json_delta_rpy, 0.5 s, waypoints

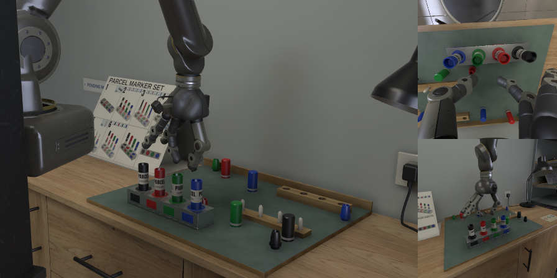R 476 -146 147, 3 5 -100, 51 86 6, 39, tips 0 -33 176, 30 120 161, 0 30 178, -30 123 158. Base. Camera -653 -564 480, 93 29 -23, 31 -95 2

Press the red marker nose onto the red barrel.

{"arm": {"position": {"x": -4.3, "y": -52.5, "z": -61.9}, "rotation": {"roll": -0.6, "pitch": -0.3, "yaw": -4.2}, "thumb": {"thumb_x": 0.0, "thumb_y": -0.3, "thumb_z": -0.3}, "index": {"index_x": 0.0, "index_y": 5.0, "index_z": -4.0}, "middle": {"middle_x": 0.0, "middle_y": 0.4, "middle_z": 0.1}, "ring": {"ring_x": 0.0, "ring_y": 2.4, "ring_z": -2.4}}, "base": {"forward": 0.2, "left": 0.0, "turn_left": 0.0}}
